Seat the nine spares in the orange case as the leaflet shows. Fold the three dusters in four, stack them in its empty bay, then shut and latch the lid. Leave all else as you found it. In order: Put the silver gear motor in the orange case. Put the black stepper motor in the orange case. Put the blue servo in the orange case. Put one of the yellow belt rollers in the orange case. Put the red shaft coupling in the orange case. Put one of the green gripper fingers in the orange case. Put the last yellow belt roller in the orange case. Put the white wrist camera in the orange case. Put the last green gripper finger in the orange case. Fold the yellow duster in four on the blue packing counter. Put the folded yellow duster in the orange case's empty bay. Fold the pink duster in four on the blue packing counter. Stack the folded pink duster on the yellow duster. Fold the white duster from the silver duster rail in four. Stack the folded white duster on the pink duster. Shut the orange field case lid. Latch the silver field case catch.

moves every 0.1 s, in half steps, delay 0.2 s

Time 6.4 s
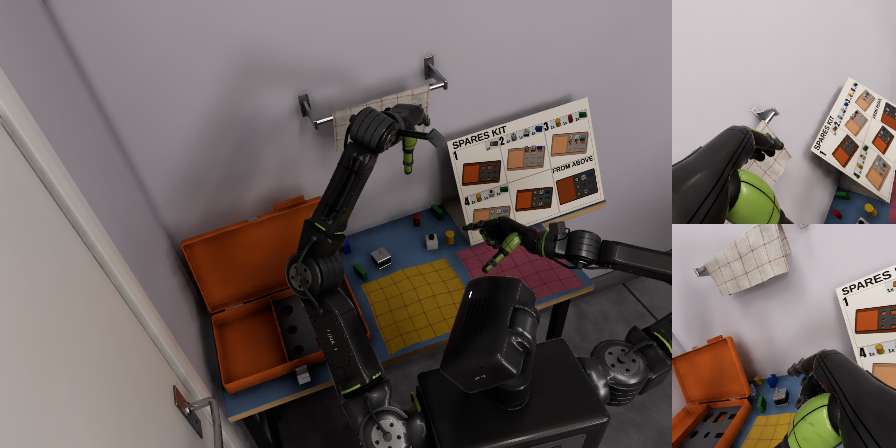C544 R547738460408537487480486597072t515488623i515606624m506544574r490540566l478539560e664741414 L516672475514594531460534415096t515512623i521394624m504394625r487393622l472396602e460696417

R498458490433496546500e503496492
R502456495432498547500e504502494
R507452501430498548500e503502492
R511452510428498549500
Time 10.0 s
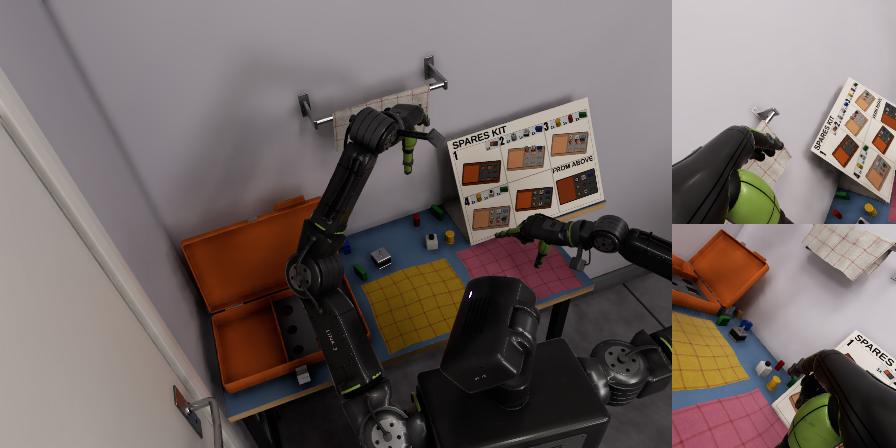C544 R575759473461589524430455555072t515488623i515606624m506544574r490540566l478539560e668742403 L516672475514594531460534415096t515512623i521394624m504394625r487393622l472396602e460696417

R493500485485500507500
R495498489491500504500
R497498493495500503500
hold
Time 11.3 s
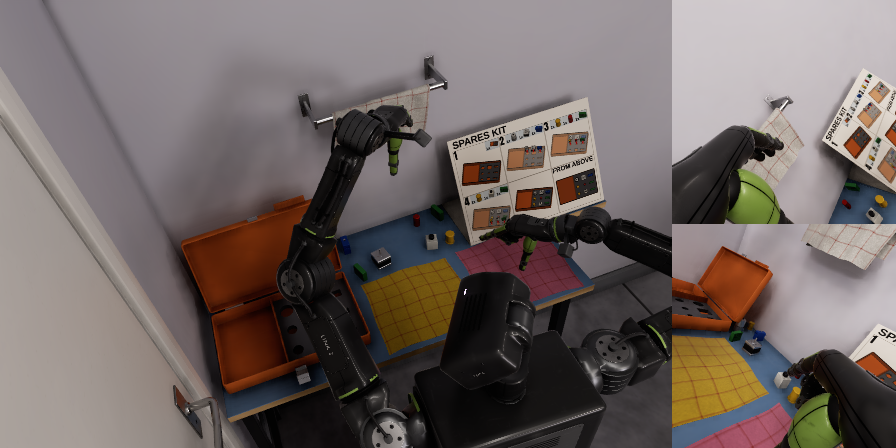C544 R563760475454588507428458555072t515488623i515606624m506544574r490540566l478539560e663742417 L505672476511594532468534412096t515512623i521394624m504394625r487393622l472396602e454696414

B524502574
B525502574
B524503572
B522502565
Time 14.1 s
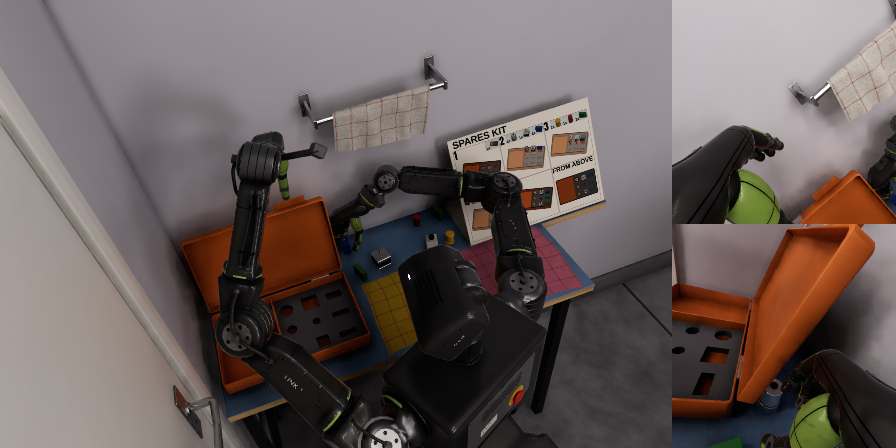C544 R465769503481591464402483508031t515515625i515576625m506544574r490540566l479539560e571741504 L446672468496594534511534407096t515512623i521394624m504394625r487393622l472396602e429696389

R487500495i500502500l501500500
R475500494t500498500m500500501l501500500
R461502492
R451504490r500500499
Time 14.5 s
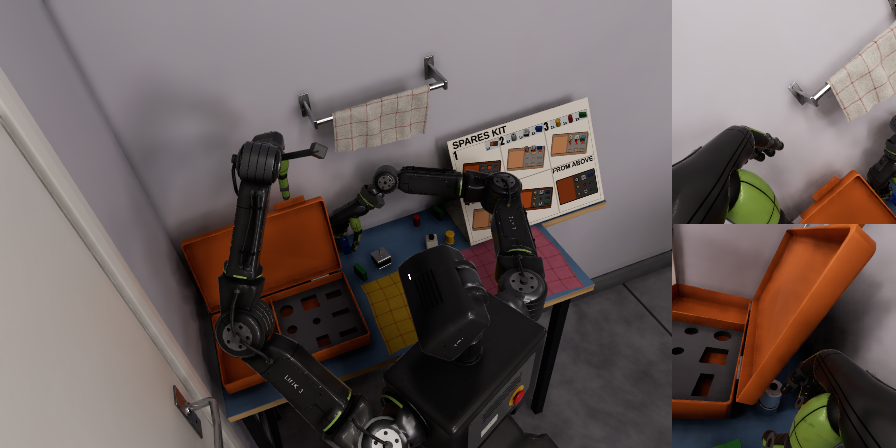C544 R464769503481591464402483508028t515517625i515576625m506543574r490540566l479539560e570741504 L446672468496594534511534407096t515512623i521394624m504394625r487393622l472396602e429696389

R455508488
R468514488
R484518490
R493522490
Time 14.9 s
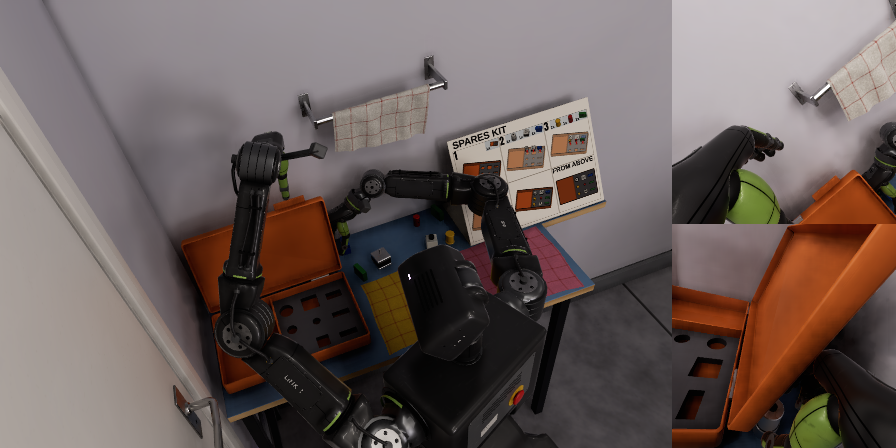C544 R455771501481591464402483508029t515516625i515577625m506543575r490540566l479539560e561742505 L446672468496594534511534407096t515512623i521394624m504394625r487393622l472396602e429696389

R498522492
R501520493
R500514496
R500508496
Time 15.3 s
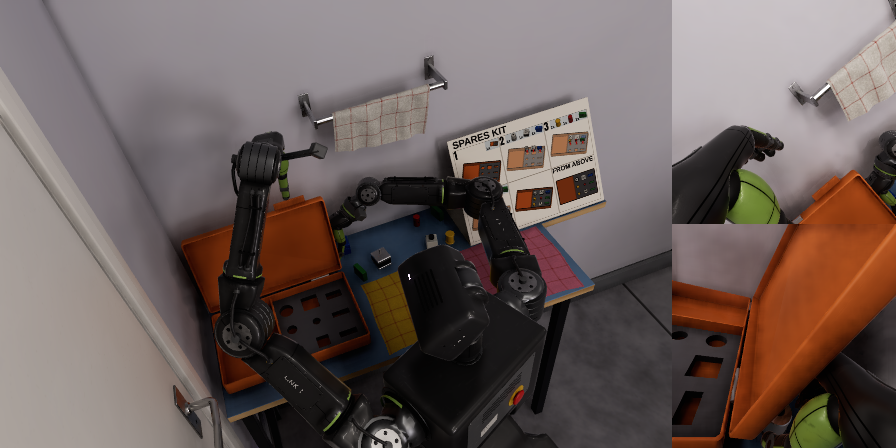C544 R453775500481591464402483508029t515516624i515577625m506543575r490540566l479539559e559744505 L446672468496594534511534407096t515512623i521394624m504394625r487393622l472396602e429696389

R500504496
R501500497
hold
hold
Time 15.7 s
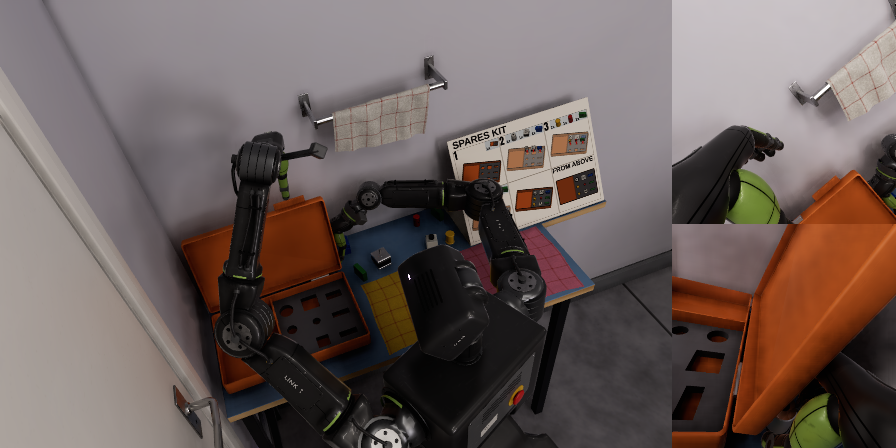C544 R453778499481591464402483508029t515516624i515577625m506543575r490540566l479539559e560745505 L446672468496594534511534407096t515512623i521394624m504394625r487393622l472396602e429696389

hold
R501494502
R502492504
hold
hold
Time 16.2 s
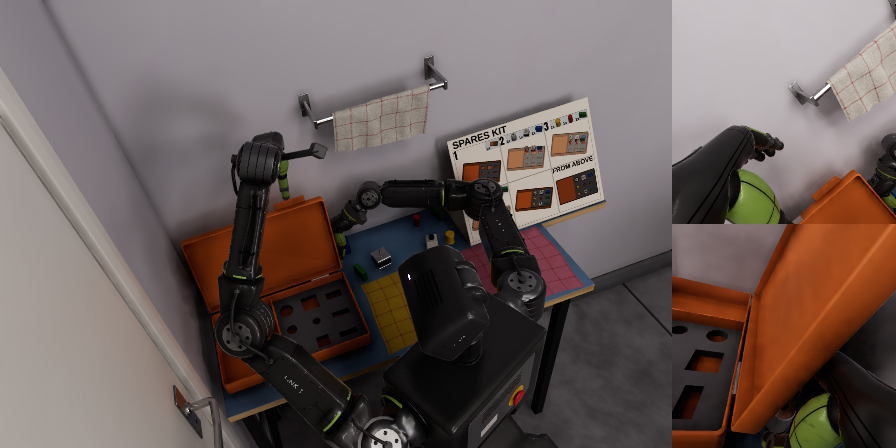C544 R453778500481591464402483509029t515516624i515577625m506543575r490540566l479539559e560745505 L446672468496594534511534407096t515512623i521394624m504394625r487393622l472396602e429696389

hold
Rt500505500i500495500
hold
Rt500505500i500495500
Rt500505500i500496500
Rt500504500i500496500
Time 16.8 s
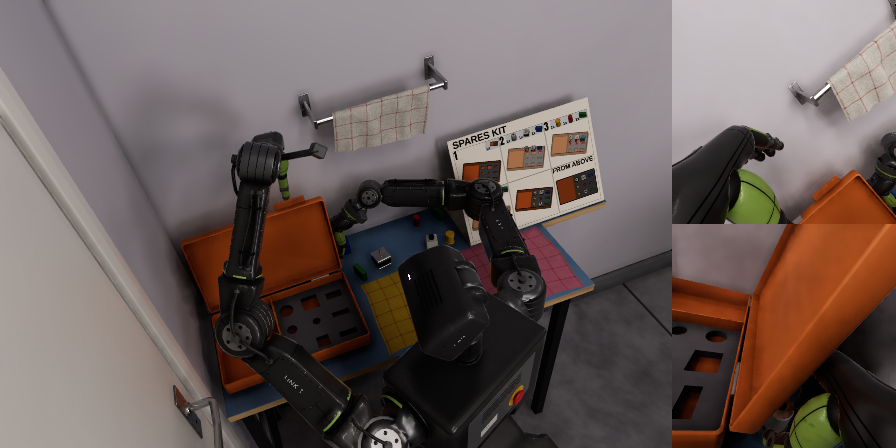C544 R453778500481591464402483508024t515519625i515574625m506543575r490540566l479539559e560745505 L446672468496594534511534407096t515512623i521394624m504394625r487393622l472396602e429696389

Rt500504500i500496500
Rt500499500i500496500
Ri500496500
Rt500505499
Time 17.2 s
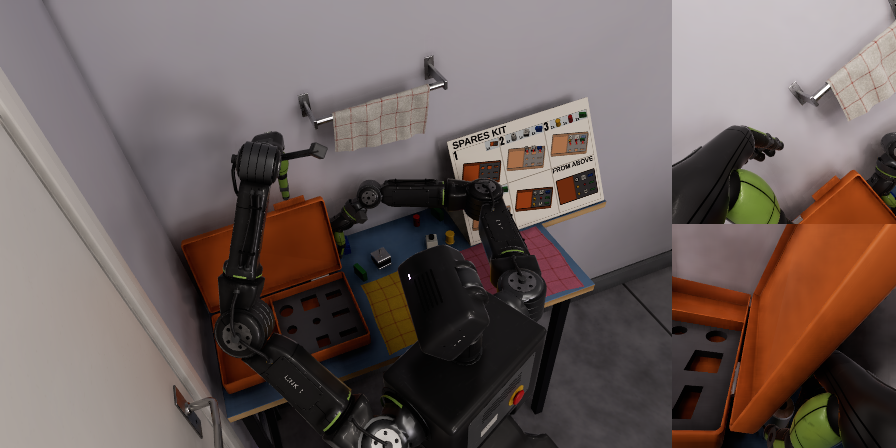C544 R453778500481591464402483508018t515523625i515569625m506543575r490540566l479539559e560745505 L446672468496594534511534407096t515512623i521394624m504394625r487393622l472396602e429696389

Rt501514497i501489497m500500497r500500498l500500498
Rt501522494i502481494r500500497
Rt502523493i503479492m500500497r500500497l500500497
Rt502524493i504478492m500500497r500500497
Rt502523493m500500497r500500497l501501498
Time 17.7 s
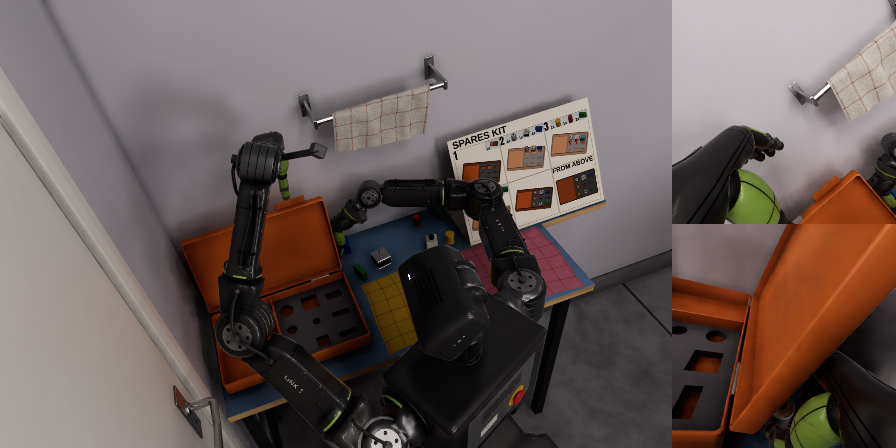C544 R453778500481591464402483508015t515525624i515567625m506544572r490540564l479539558e560745505 L446672468496594534511534407096t515512623i521394624m504394625r487393622l472396602e429696389

Ri503479493m500500497r500500497l501501498
Rm500500497r500500497l500501498
hold
R499496498m500500497r500501497l500500498
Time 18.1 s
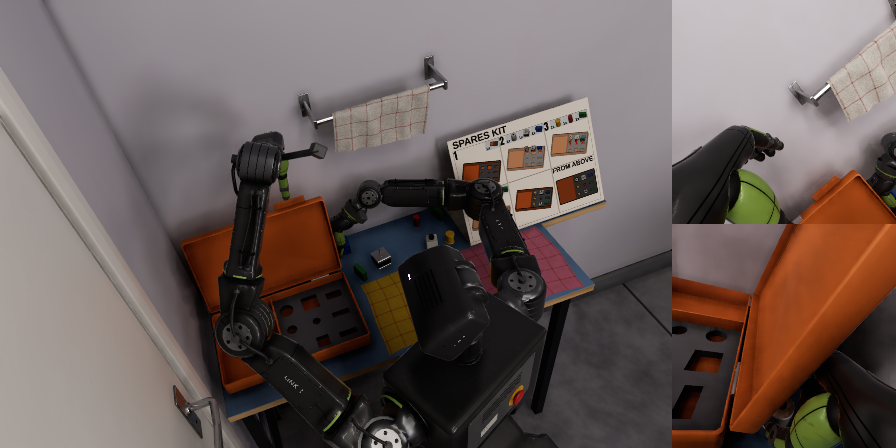C544 R453778500481591464402483508015t515525624i516566625m506544568r490540560l479540555e560745505 L446672468496594534511534407096t515512623i521394624m504394625r487393622l472396602e429696389

R500492500
R504486503m500500497l500501498
R508480503e505488502
R518480505m500501498r499501499e513486500
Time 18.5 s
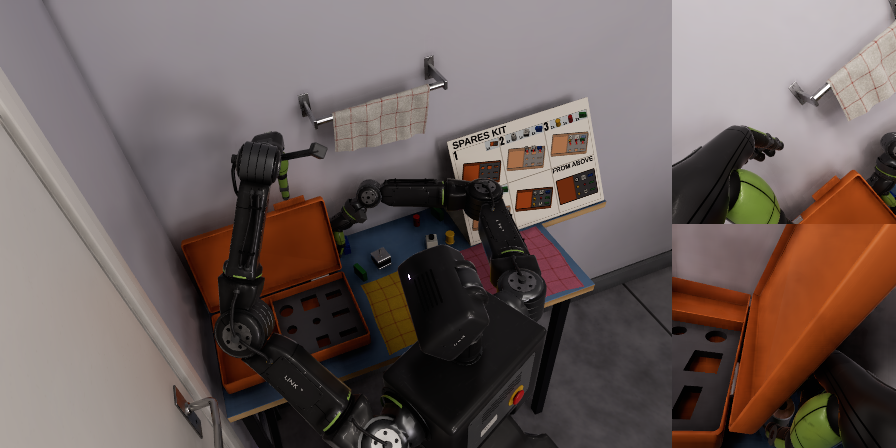C544 R453777500481591464402483508015t515525624i515566625m506544565r490541557l479540552e560745505 L446672468496594534511534407096t515512623i521394624m504394625r487393622l472396602e429696389

R530482508
R543486511
R547486511r500502499
R542488509
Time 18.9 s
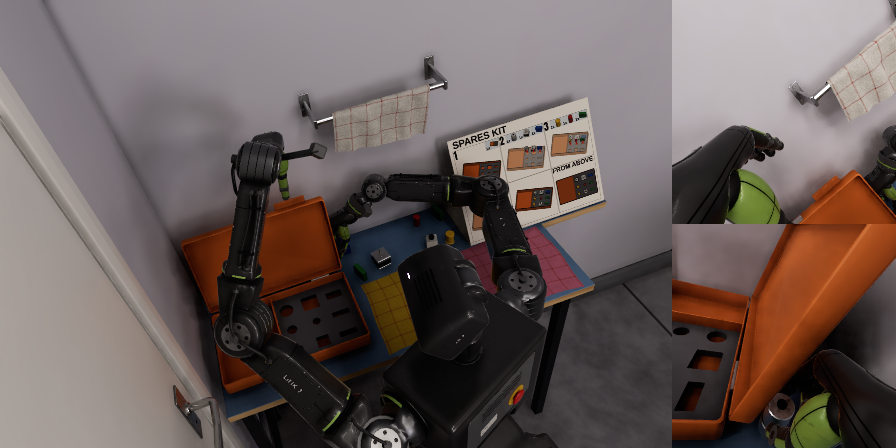C544 R458774502481591464402482508015t515525624i515566625m506545563r490542556l478541551e563743505 L446672468496594534511534407096t515512623i521394624m504394625r487393622l472396602e429695389

R530490508
R519494502
R508496498
hold
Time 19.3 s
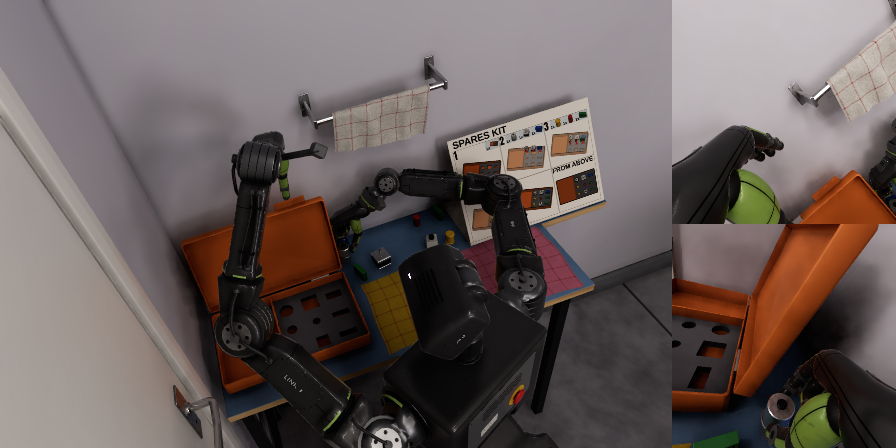C544 R466772504481591464402482508015t515525624i515566625m506545563r490543556l478541551e571743504 L446672468496594534511534407096t515512623i521394624m504394625r487393622l472396602e429696389

hold
R509486496499506498500
R518472492499512498500
R530458484501518497500
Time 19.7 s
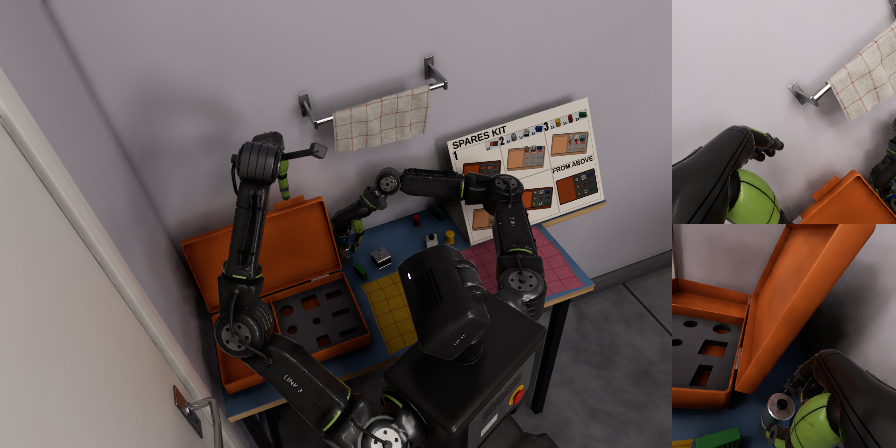C544 R467772504481591464402483509015t515525624i515566625m506545563r490543556l478541551e572743504 L446672468496594534511534407096t515512623i521394624m504394625r487393622l472396602e429696389

R536454479500524496500
R533458471498528496500
R524470462499528498500e542470487
R516480453500530500500
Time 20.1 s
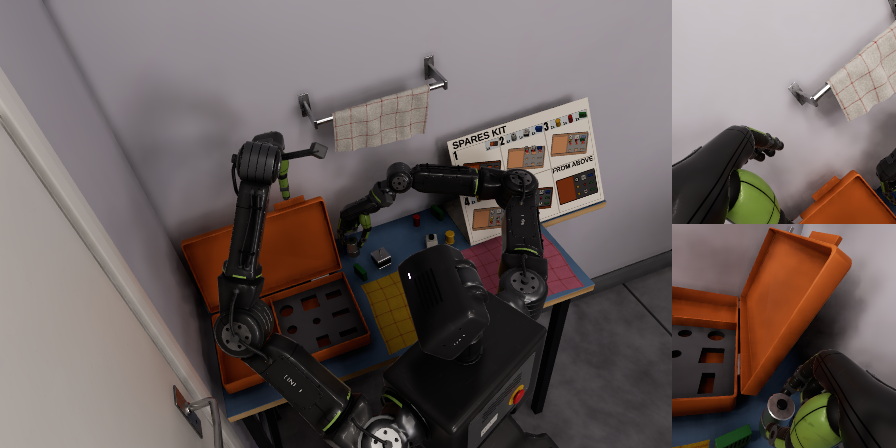C544 R473765501478592467404485524015t515525624i515566625m506545563r490543556l478541551e579739503 L446672468496594534511534407096t515512623i521394624m504394625r487393622l472396602e429696389

R513484448500532500500
R510486445500532500500
R504488447499532498500
R488490450499532498500
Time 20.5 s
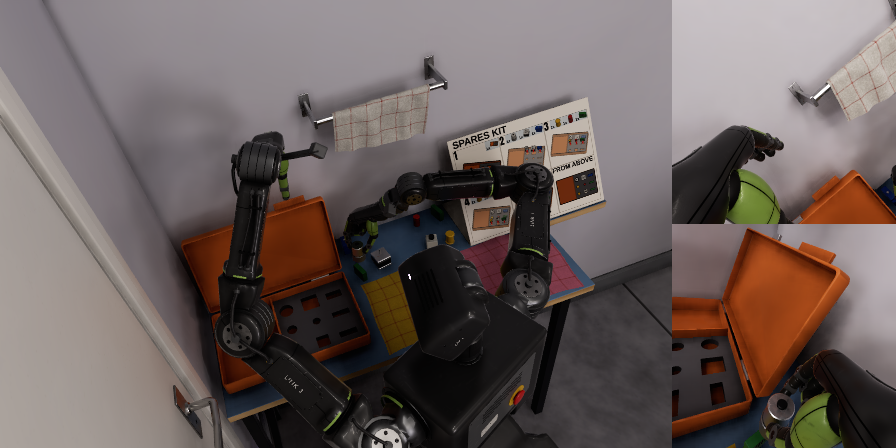C544 R477761492471592473412485545015t515525624i515566625m506545563r490543556l478541551e587733500 L446672468496594534511534407096t515512623i521394624m504394625r487393622l472396602e429696389

R469494453498532501500
R454494453499532503500
R448494454500532500500t504524493
R445496453500532500500e395462502
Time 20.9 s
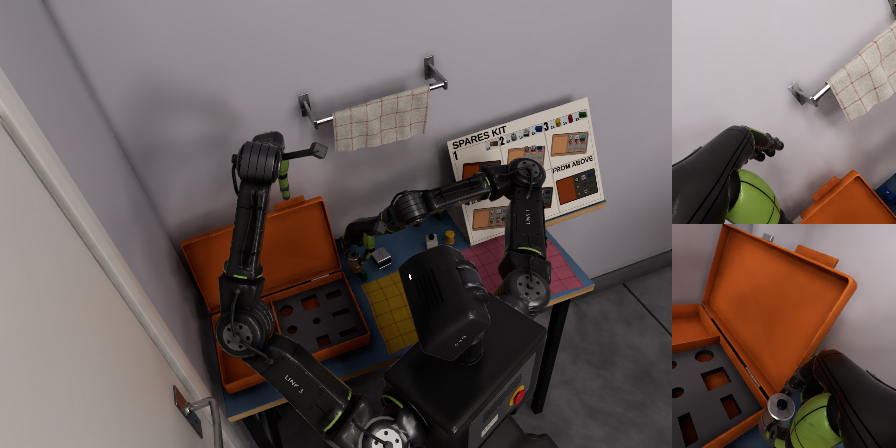C544 R473760482465592480425486565015t515525624i515566625m506545563r490543556l478541551e582729501 L446672468496594534511534407096t515512623i521394624m504394625r487393622l472396602e429696389

R447496452498532501500e390460492
R446496455498532501500
R443498458500532500500
R434500462500526500500
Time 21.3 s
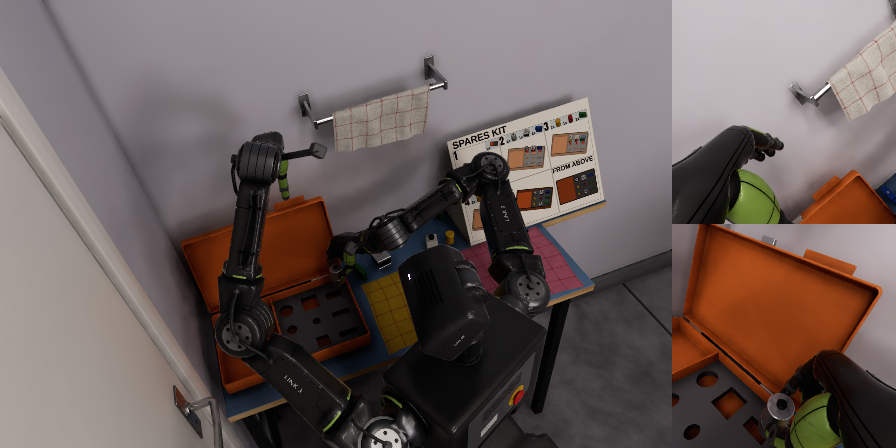C544 R461760473462592488442486581015t516526624i515566625m506545563r490543556l478541551e560722502 L446672468496594534511534407096t515512623i521394624m504394625r487393622l472396602e429696389

R424502469500520500500
R415506478500516500500e402492460
R412508481500514500500e408496455
R416508482501514502500e417502455
